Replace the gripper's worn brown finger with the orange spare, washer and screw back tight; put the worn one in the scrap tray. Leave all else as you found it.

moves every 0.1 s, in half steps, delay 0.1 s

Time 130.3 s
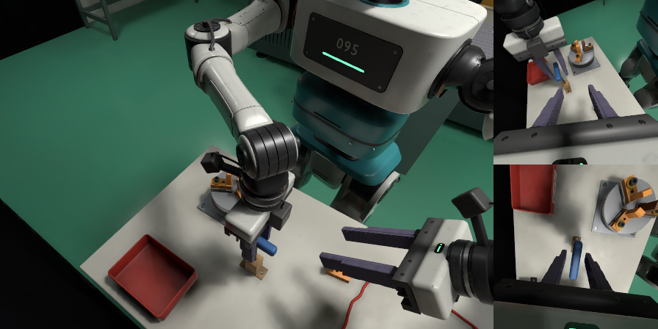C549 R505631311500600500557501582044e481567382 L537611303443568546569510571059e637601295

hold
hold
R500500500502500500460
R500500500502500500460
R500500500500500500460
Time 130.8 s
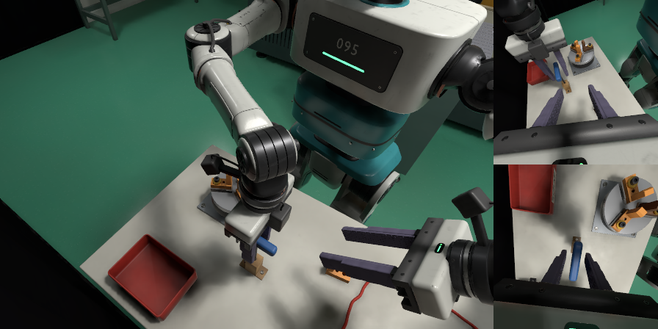C549 R505631311500600500557500582044e481567382 L537611303443568546569510571059e637601295

hold
R500500500500500500469
hold
hold
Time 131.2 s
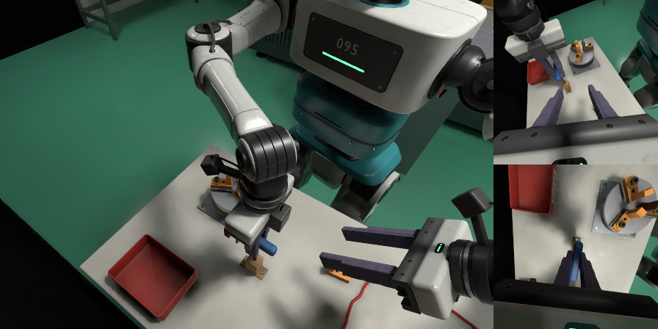C549 R505631311500600500557500582017e481567382 L537611303443568546569510571059e637601295

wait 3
R500492500
R500482500
R500466502500502500500
R500452502500504500500
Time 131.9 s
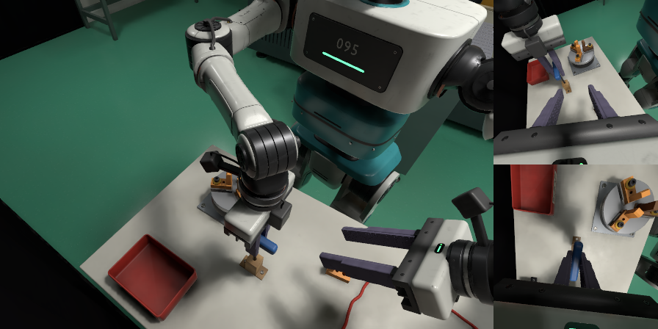C549 R505628311500600500557500582017e481566382 L537611303443568546569510571059e637601295

R500434502500512500500
R501424506500522500500
R499424523500534500500
R496428540500542500500
